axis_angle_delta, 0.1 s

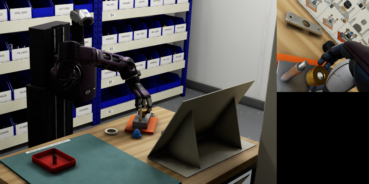R 475 -178 76, 0 0 -100, 95 -30 0, 41, tips 12 12 104, 21 65 105, 5 65 105, -8 34 50, -18 33 45. Base. Camera 1176 -1876 759, -37 87 -31, 91 40 4

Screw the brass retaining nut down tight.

position: 0.0 -0.2 -0.1; rotation: 0.00 0.00 1.00 28.1; gripper: 4.0; thumb: 0.1 0.0 0.0; index: -0.1 0.1 0.0; middle: 0.0 0.1 0.0; ring: -0.1 0.0 0.3; little: 0.0 0.0 0.3
base: 0.0 0.0 0.0
